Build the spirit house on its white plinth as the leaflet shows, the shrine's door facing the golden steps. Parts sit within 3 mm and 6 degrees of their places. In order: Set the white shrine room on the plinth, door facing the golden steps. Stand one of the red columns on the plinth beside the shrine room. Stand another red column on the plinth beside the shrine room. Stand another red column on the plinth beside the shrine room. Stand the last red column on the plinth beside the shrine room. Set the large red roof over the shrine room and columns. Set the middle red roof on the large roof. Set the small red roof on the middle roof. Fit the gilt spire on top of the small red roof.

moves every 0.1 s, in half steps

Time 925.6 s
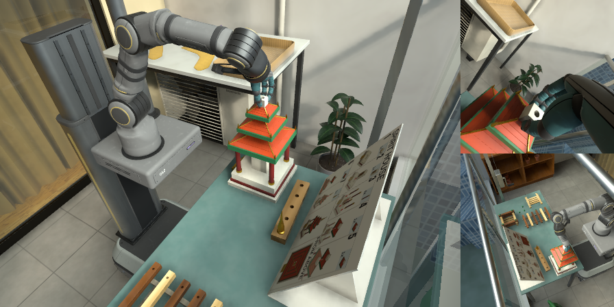C541 R512604422501600503552496586018t512523605i517554605m503554605e436561439

hold
Rt501507498
hold
hold
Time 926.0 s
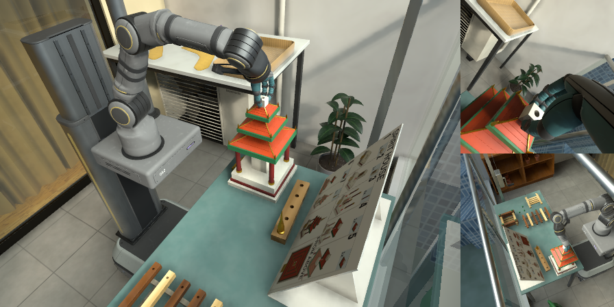C541 R512604422501600503552496586018t513523604i517554605m503554605e436561439

Rt500504499i500497499m500498499
Rt500501500i500499500m500499500
Rt500499500i500501500m500501500
Rt500498500i500501500m500502500
Rt500498500i500502500m500503500
Rt500497500i500503500m500503500
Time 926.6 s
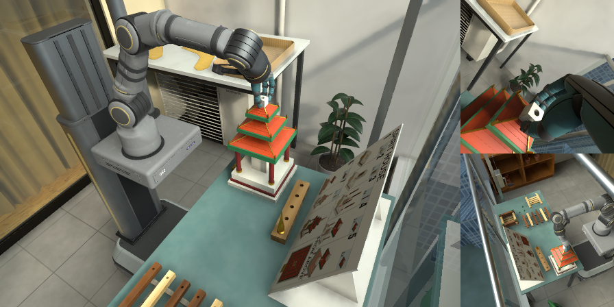C541 R512604422501600503552496586022t513521604i517556605m503556605e436561439

Rt500495500i500506500m500506500
hold
hold
hold
